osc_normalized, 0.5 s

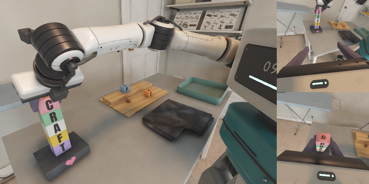R 687 -92 1039, 56 -44 -70, -62 -78 0, 53. L 420 324 1052, 29 -82 -50, -80 -49 33, 128. Base. Camera 404 257 1254, 1 -90 -44, -100 -2 2

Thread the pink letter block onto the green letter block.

[0.000, 0.000, -0.002, 0.000, 0.000, 0.000, -0.24, 0.000, 0.000, 0.000, 0.000, 0.000, 0.000, -1.00, 0.000, 0.000, 0.000]
